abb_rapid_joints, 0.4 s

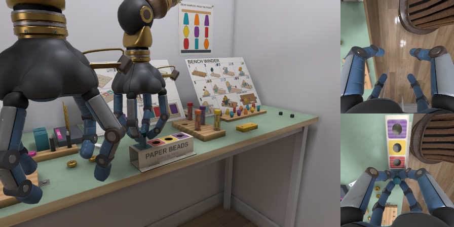R joints 1 77 -123 96 71 -59 -32, 469 137 89, 0 1 -100, -73 68 0, 26, tips 0 -23 177, 22 0 177, 0 23 177, -23 0 177. L joints 83 81 -144 138 40 -65 119, 304 340 128, 0 0 -100, -68 -73 0, 99, tips 0 60 179, 60 0 178, 0 -60 179, -60 0 179. Torso joints 537. Base. Camera -33 361 283, 82 -51 -25, -53 -85 -2
T_ROB_R: MoveAbsJ [1.1,77.5,-123.4,96.4,70.9,-59.0,-32.5], vmax, fine, tool0;
T_ROB_R: g_MoveTo 26.3;
T_ROB_R: Set_thumb [0.0,-23.3,176.9];
T_ROB_R: Set_index [22.3,-0.2,176.9];
T_ROB_R: Set_middle [0.2,22.7,177.4];
T_ROB_R: Set_ring [-22.5,-0.1,177.3];
T_ROB_L: MoveAbsJ [82.6,81.4,-143.8,138.2,39.7,-65.3,118.9], vmax, fine, tool0;
T_ROB_L: g_MoveTo 99.5;
T_ROB_L: Set_thumb [0.0,59.6,178.8];
T_ROB_L: Set_index [59.9,0.0,178.5];
T_ROB_L: Set_middle [0.2,-59.5,178.6];
T_ROB_L: Set_ring [-59.8,0.1,178.5];
Set_torso [536.9];
Set_base [0.0,0.0,0.0];

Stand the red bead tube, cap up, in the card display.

T_ROB_R: MoveAbsJ [1.2,77.7,-123.2,96.9,70.9,-59.3,-32.2], vmax, fine, tool0;
T_ROB_R: g_MoveTo 36.4;
T_ROB_R: Set_thumb [0.0,-29.8,178.5];
T_ROB_R: Set_index [28.8,-0.2,178.4];
T_ROB_R: Set_middle [0.2,29.0,178.9];
T_ROB_R: Set_ring [-29.1,-0.1,178.8];
T_ROB_L: Set_thumb [0.0,59.2,179.0];
T_ROB_L: Set_index [60.4,-0.8,178.9];
T_ROB_L: Set_middle [0.2,-59.1,178.9];
T_ROB_L: Set_ring [-59.9,0.1,178.5];
Set_base [0.1,0.0,0.0];
